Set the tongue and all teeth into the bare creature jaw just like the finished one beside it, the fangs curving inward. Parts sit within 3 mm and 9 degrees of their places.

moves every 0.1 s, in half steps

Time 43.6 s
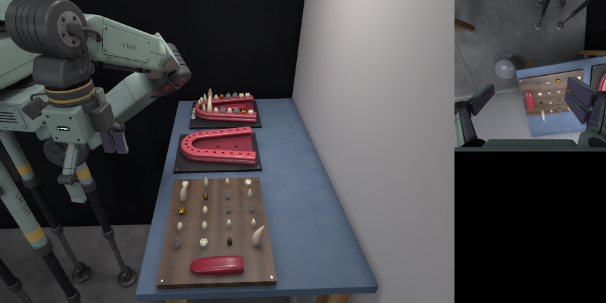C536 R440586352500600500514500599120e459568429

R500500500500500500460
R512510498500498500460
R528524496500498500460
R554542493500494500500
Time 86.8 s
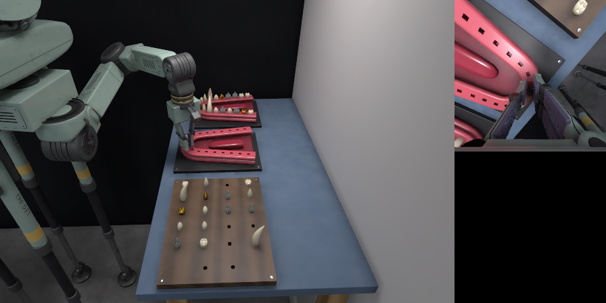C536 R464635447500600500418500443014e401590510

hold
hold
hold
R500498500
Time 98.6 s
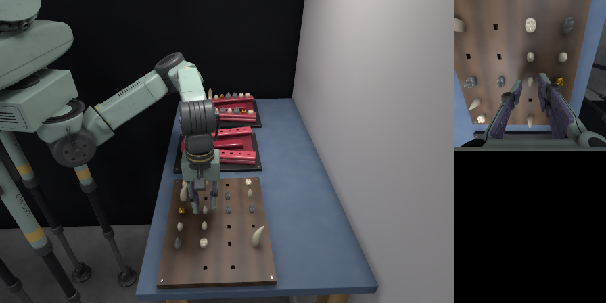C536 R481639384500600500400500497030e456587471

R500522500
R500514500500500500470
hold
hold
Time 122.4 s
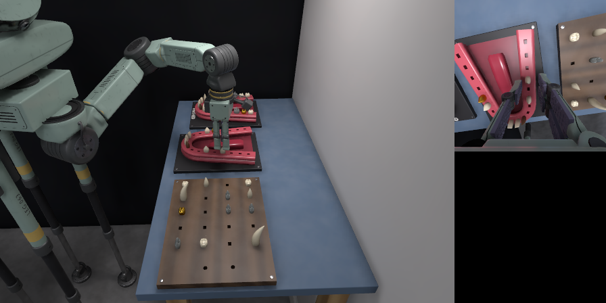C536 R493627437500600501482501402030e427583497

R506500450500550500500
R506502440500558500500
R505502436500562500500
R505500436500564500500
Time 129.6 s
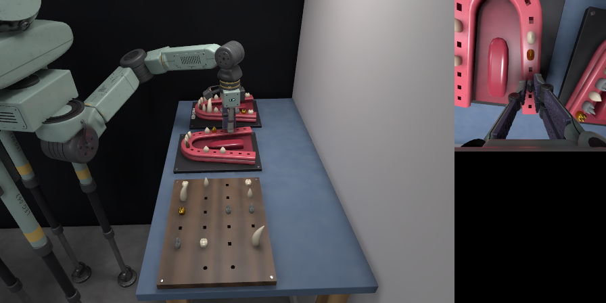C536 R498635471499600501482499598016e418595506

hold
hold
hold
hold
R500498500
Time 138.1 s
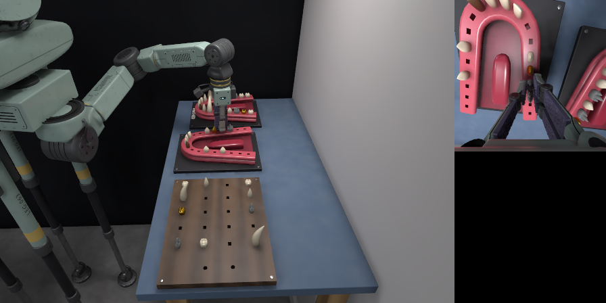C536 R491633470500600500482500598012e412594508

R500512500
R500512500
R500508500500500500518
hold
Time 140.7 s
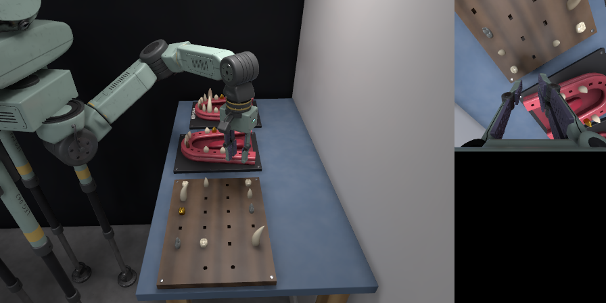C536 R504626415500600501411499545030e445581481

R533520373498438498500e576512413
R530530388498444498500e559512422
R525532403500452498500
R516526431500466498500
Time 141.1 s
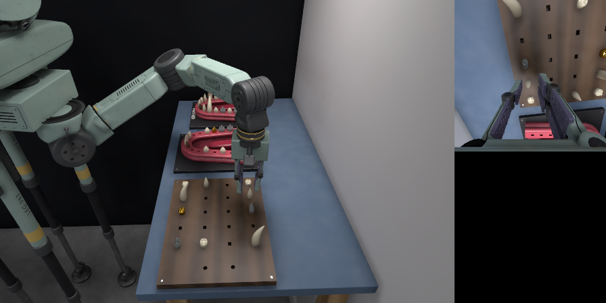C536 R510631391499600501400499507030e458582464

R511518457498478498500
R506510480498488498500
R503504495
hold
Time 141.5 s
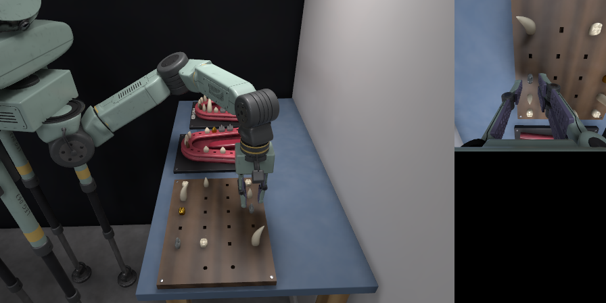C536 R511633385500600500400500496030e460583459

hold
hold
R500518500
R502534500
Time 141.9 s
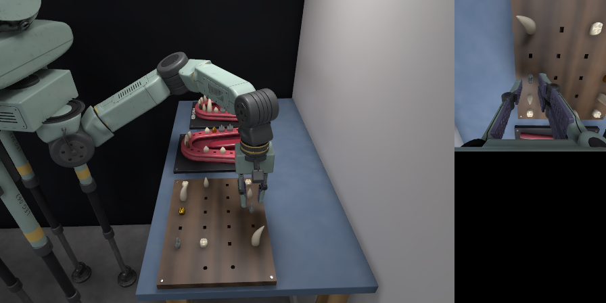C536 R511634385500600500400500496030e461583460

R502540502
R500532502
R498524500
R500516500500500500470
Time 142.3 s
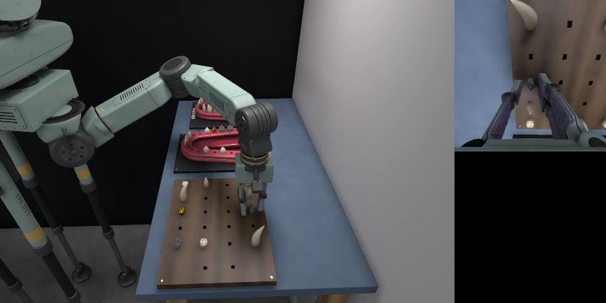C536 R512641386500600500400500496030e461586461

hold
hold
hold
hold
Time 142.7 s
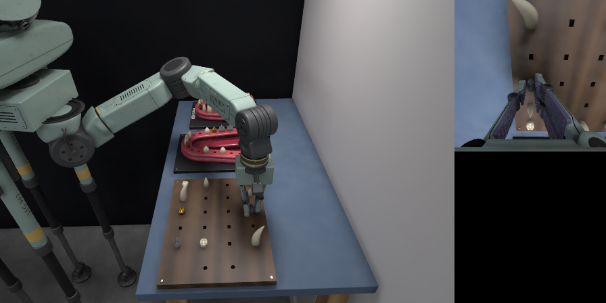C536 R512642386500600500400500496012e462587461

hold
hold
hold
R500498500
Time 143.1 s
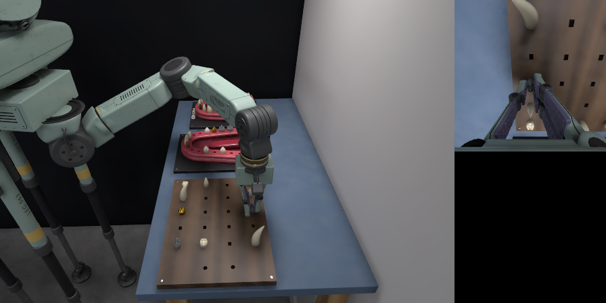C536 R512642386500600500400500496012e462587461

R500484500
R498464502
R492436512500490500500e491484504
R487420527500478500500e487486515
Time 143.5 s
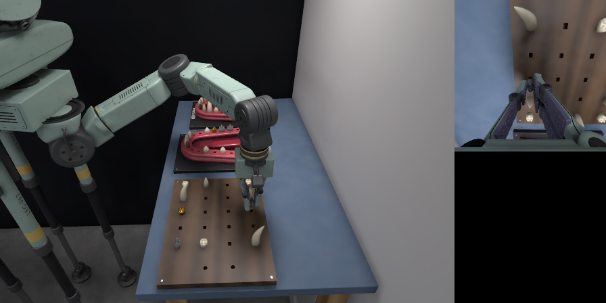C536 R511635386500600500400500494012e460584461

R478426550500462500500e472478534
R469446568500450502500
R461472580500442502500
R458492584500436502500e452502571
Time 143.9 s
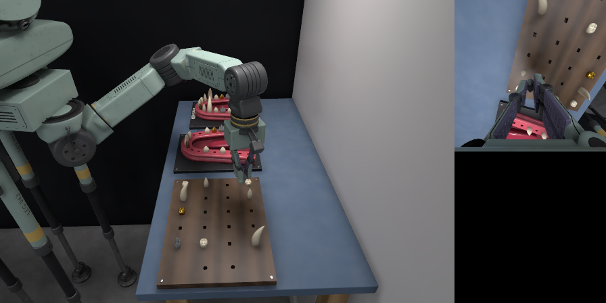C536 R505623399500600500407500462012e452579471

R460500584500436502500e452514571
R461502586500434502500
R460500584500436502500
R460500584500438502500
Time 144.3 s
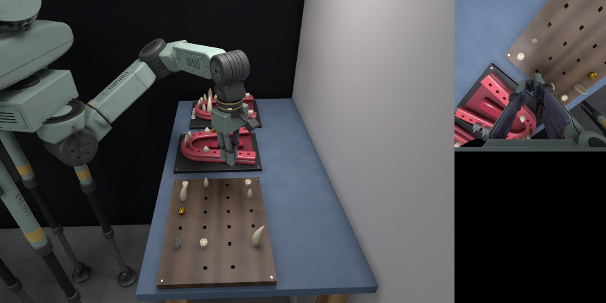C536 R497623416500600500434500425012e440580485

R459502586500436502500e437514560
R460500584500436500500e440522557
R466502574502444500500
R470500563502452502500
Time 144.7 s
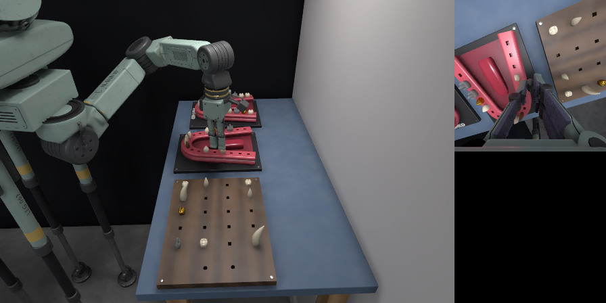C536 R489623433501600500472500404012e427582497

R478506543500466502500
R487510527500478502500
R495510513500490500500
hold
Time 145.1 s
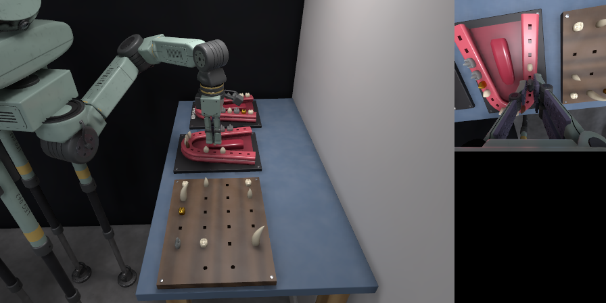C536 R486625440500600500490500401012e420581500

hold
hold
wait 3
R498514500
R498526500500502502500
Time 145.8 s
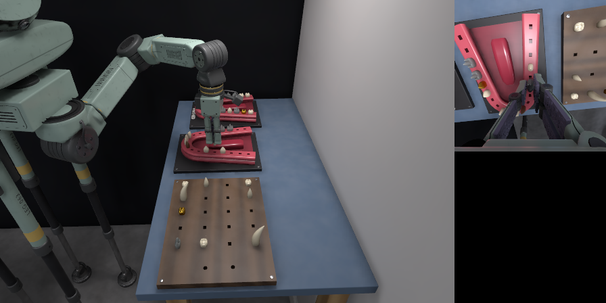C536 R486626440500600500490500401012e420582500

R498532500
R500528498
R500522498
R500516500
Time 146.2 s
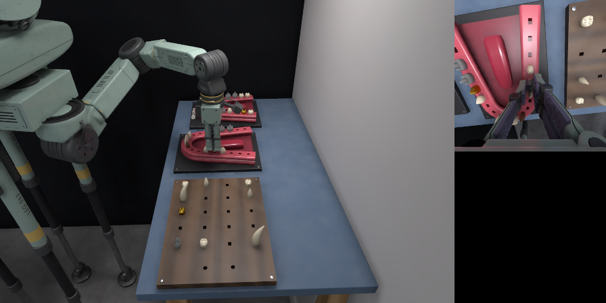C536 R486631440499600500489500401012e421584501

R500510500
hold
R500500500
hold
R500502500
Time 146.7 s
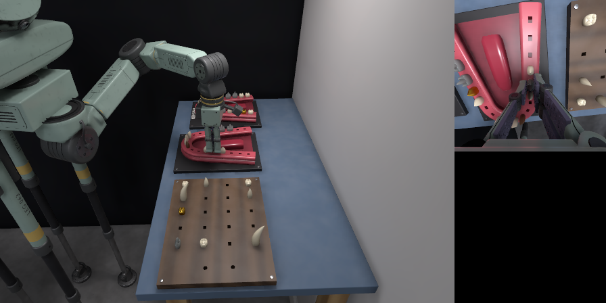C536 R486633440499600500489500401012e421584501

R500506500
R500512500
R500512500
R500508500500500500518
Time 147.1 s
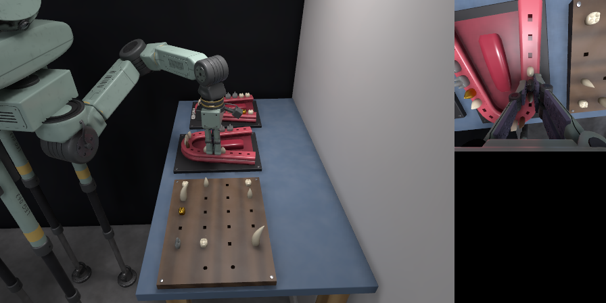C536 R486635440499600500489500401012e421585502

hold
hold
hold
hold
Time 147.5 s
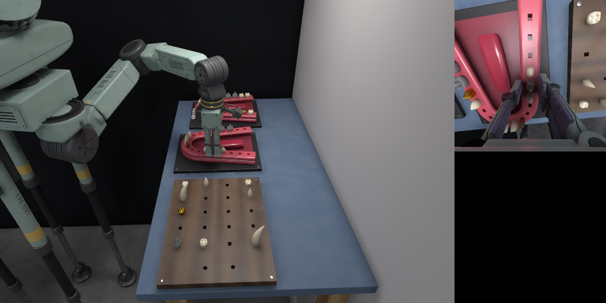C536 R486635440499600500489500401030e421585502

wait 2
R500490500
R500480500
R500464500
R499456496
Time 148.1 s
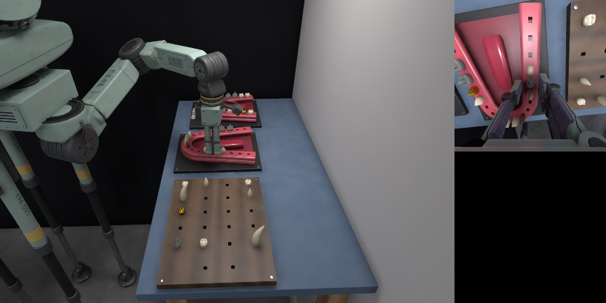C536 R486631440499600500489500401030e421584501

R496458480500510500500
R491470457500522500500
R484486426500538500500
R477496401500550500500
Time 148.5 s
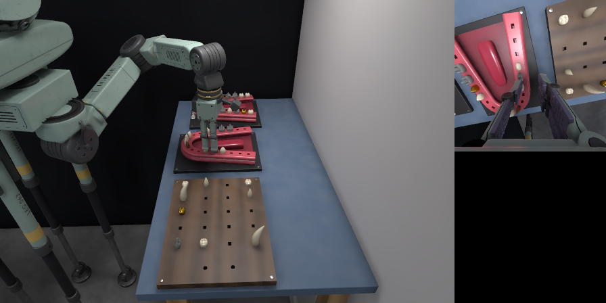C536 R484625432500600500475500403030e425581497

R474500383500558500500
R472500377500562500500
R472500375498564500500
R472500375498562500500
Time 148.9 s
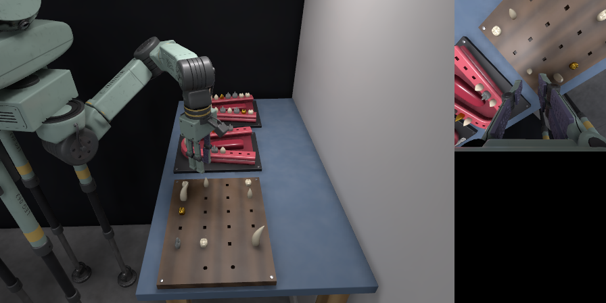C536 R478625407500600501436500423030e439580486

R474500375498562500500
R474502377498562500500
R474512375498564500500
R472524375498564500500
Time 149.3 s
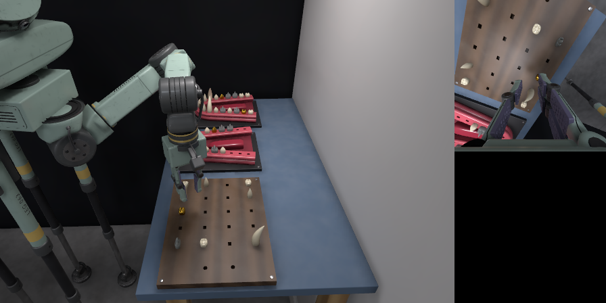C536 R472625381500600501409500459030e455580468

R475534389500556498500
R479536408498546498500
R487530435498532500500
R494520460498520500500
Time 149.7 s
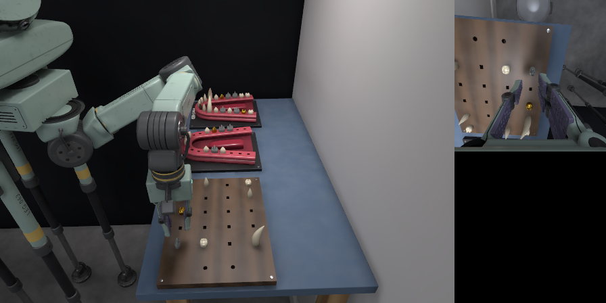C536 R468632362500600501400500492030e464583451

R498510480498510500500
hold
R500500500
hold
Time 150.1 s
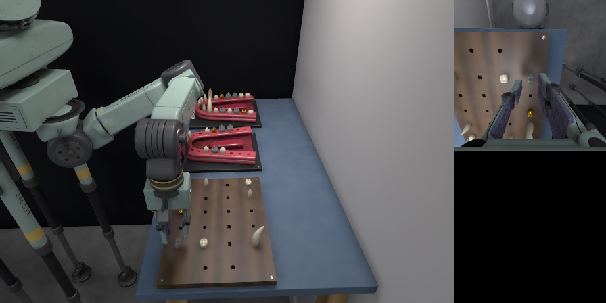C536 R467633359500600500400500496030e465584449

hold
hold
R500518500
R498534500
R498538500
